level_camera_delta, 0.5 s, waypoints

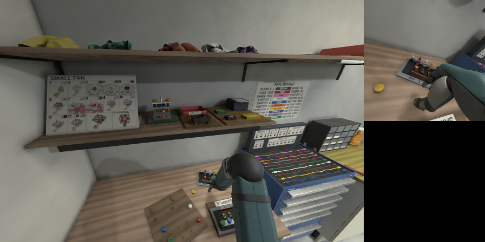R 200 776 617, -22 97 10, 40 0 92, 20, tips 15 22 124, 15 71 125, 7 44 74. Base. Camera 872, 0 39 92, 100 0 0

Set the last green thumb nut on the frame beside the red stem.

R361516361497453488499t500500500i500500499m500499499 B500500500
